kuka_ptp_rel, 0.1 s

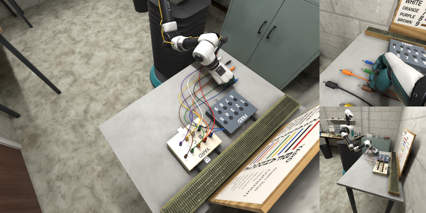R joints 37 15 95 35 -85 18, 612 -226 8, 1 47 -88, 100 -3 0, 5, tips 18 33 107, 18 62 108, 6 44 74, -10 41 66, -22 39 59. Torso joints 270. Base. Camera 829 -791 694, -40 26 -88, 62 78 -5

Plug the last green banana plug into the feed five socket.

PTP_REL {A1 -0.29, A2 -0.06, A3 -0.38, A4 -0.03, A5 0.58, A6 -0.33}
GRIP(5.3)
